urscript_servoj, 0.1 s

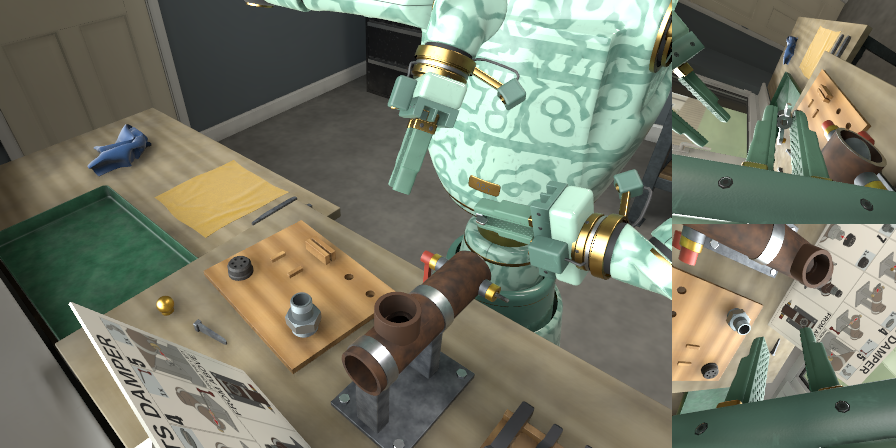R joints 113 10 -92 116 109 -114 15, 438 22 285, 56 1 -83, 65 62 44, 30. L joints 25 53 -27 122 141 -66 55, 365 105 228, -6 -98 -19, -20 20 -96, 14. Torso joints 320. Base. Camera 847 306 609, -56 -55 -62, -67 74 -5
servoj([1.9653, 0.1666, -1.5970, 2.0220, 1.8978, -1.9959, 0.2634]) # right
rq_move(184) # right
servoj([0.4380, 0.9229, -0.4763, 2.1318, 2.4648, -1.1551, 0.9629]) # left
rq_move(223) # left
set_torso([0.320])
set_base([0.000, 0.000, 0.0000])

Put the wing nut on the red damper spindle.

servoj([1.6636, 0.3905, -1.4879, 2.1767, 1.6524, -1.7397, 0.2880]) # right
servoj([0.3295, 0.9586, -0.4101, 2.0140, 2.7450, -1.2122, 1.1407]) # left
rq_move(254) # left
set_base([0.000, 0.000, 0.0004])
